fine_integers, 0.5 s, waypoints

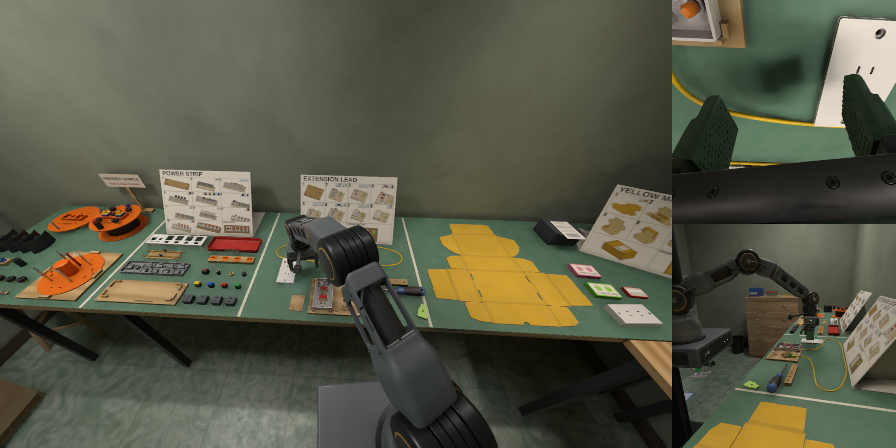R 580 253 65, -1 -1 -100, -12 99 -1, 84. Base. Camera 24 162 745, 75 -4 -66, -6 -100 0
58028,25321,6470,1864,-31290,137,8382,0,0,0

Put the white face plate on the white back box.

59996,32356,4775,-1761,-31344,25,8382,0,0,1
